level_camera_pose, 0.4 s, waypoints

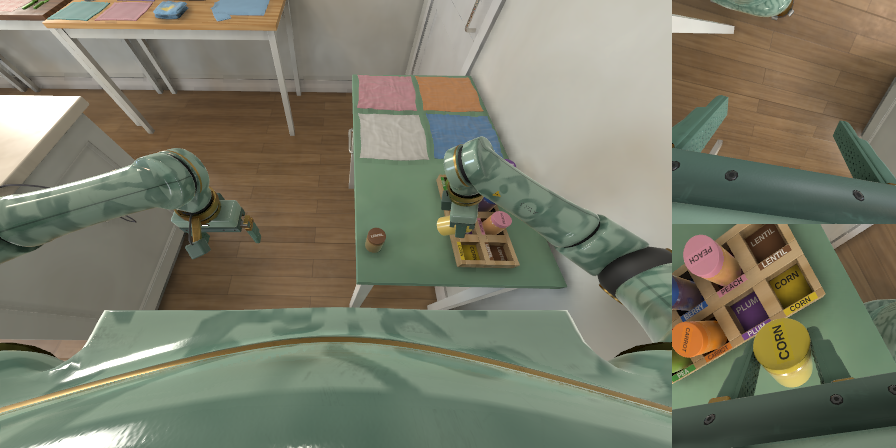R 313 493 264, 36 93 -8, -32 5 -95, 48. L -242 470 215, 0 100 0, -100 0 -1, 110. Base. Head 0 62. Camera 1434, 0 88 47, 100 0 0
R578623316536593492468505405048 L439617304500600500400500499110 B500500500 E500500

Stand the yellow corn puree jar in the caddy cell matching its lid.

R587623312561578512508509401038
